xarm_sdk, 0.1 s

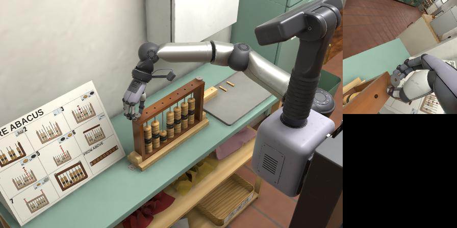R 493 165 226, 0 -1 -100, -19 98 -1, 23, tips 13 22 104, 20 57 106, 5 57 105, -8 34 56. Base. Camera -277 762 1086, 54 -52 -66, -70 -71 0
arm.set_servo_cartesian([493.0, 164.9, 226.1, -179.3, -0.2, -169.2])
arm.set_gripper_position(242)
arm.move_thumb(12.6, 21.6, 104.2)
arm.move_index(19.7, 57.3, 105.6)
arm.move_middle(5.3, 56.9, 105.0)
arm.move_ring(-8.4, 33.9, 55.5)
base.move(0.0, 0.0, 0.0)

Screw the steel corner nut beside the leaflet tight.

arm.set_servo_cartesian([492.5, 166.2, 226.1, -179.9, 0.0, -150.4])
arm.set_gripper_position(175)
arm.move_thumb(12.6, 25.0, 104.2)
arm.move_index(19.8, 55.4, 105.1)
arm.move_middle(5.3, 52.6, 105.0)
arm.move_ring(-8.4, 34.0, 55.2)
base.move(0.1, 0.0, 0.0)
